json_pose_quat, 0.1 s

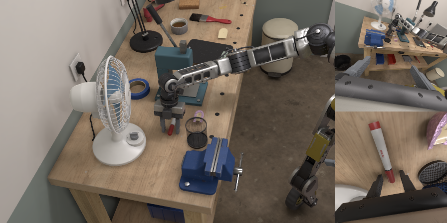R 565 -480 14, 21 15 -97, -57 82 0, 46. L 379 73 241, 19 -87 -45, -95 -27 13, 110. Camera 1112 341 1147, -38 -58 -72, -76 64 -11
{"right": {"position": [0.565, -0.480, 0.014], "rotation": [0.125, -0.297, 0.946, 0.040], "gripper": 0.046}, "left": {"position": [0.379, 0.073, 0.241], "rotation": [0.358, 0.698, -0.487, 0.383], "gripper": 0.110}}

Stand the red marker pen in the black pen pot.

{"right": {"position": [0.566, -0.480, 0.012], "rotation": [0.124, -0.297, 0.946, 0.041]}, "left": {"position": [0.379, 0.072, 0.240]}}
